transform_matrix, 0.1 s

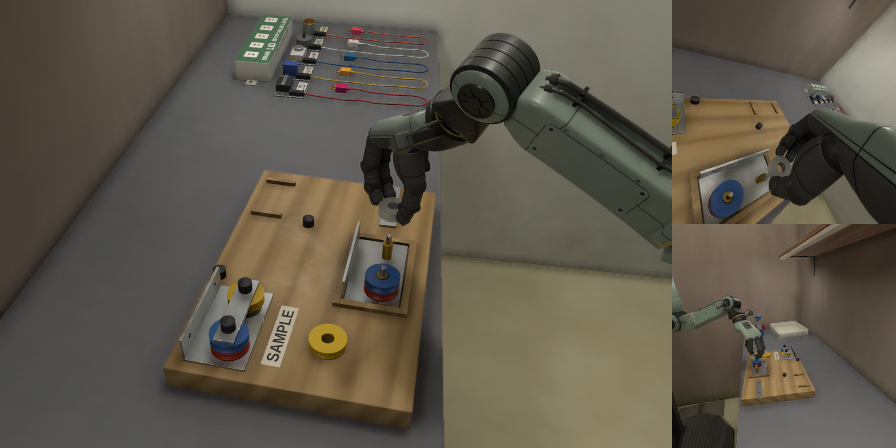R 491 -269 140, 0 0 -100, 51 -86 0, 32, tips 19 29 149, 31 80 150, 9 82 150, -14 52 68. Base. Camera 543 410 633, 3 -78 -62, -100 -6 3
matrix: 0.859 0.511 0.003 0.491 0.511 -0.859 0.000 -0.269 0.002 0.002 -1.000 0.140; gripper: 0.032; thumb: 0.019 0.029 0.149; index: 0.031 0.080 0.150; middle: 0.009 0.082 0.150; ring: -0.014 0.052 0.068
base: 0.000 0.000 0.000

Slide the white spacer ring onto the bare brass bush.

matrix: 0.859 0.512 0.003 0.492 0.512 -0.859 0.004 -0.269 0.005 -0.002 -1.000 0.134; gripper: 0.018; thumb: 0.020 0.038 0.147; index: 0.031 0.077 0.149; middle: 0.008 0.076 0.148; ring: -0.014 0.051 0.068
